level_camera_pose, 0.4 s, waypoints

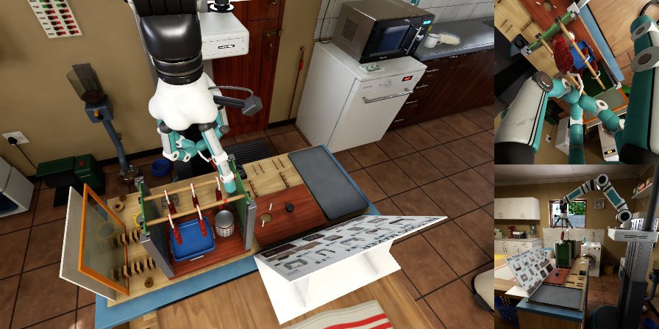R -79 312 296, 1 100 2, -93 2 -37, 1, tips 0 -8 132, 96 -31 142, 6 7 133, -5 7 133, -101 -33 139. Base. Camera 757, 3 76 65, 100 -4 0
R480578324501600502407502463001t500500500i500500500m500500500r500500500l500500500 B500500500

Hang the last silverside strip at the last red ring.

R484577313503600505408505461001t500505496m499499500r501499499l498499499
